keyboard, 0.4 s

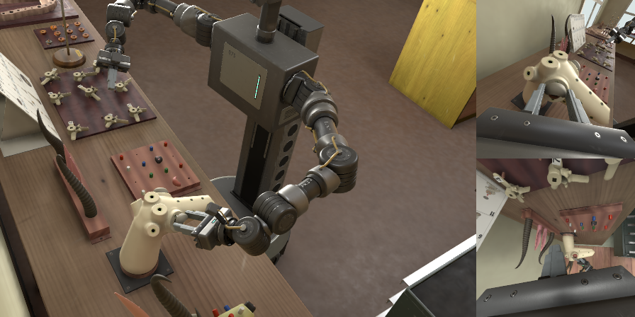R -320 980 1346, 6 51 -86, 92 30 24, 0. L -13 938 740, -77 43 48, 53 0 85, 41. Base. Camera 1162, 9 68 72, 99 -13 0

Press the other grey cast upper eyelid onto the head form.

L> a10 f6 w6 x9
